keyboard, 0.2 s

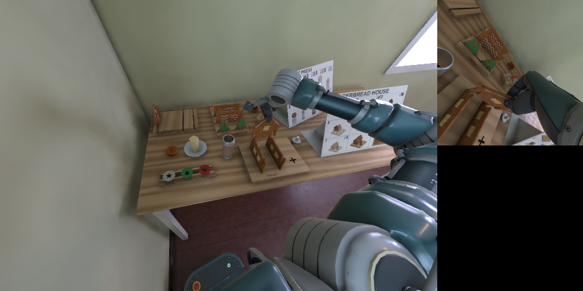R 205 385 485, 33 94 6, -21 2 98, 1, tips 14 37 125, 17 53 124, 4 53 125, -10 40 66, -21 39 59. Base. Head -26 49. Camera 599, 0 75 66, 100 0 0

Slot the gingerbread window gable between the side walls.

> f7 x1
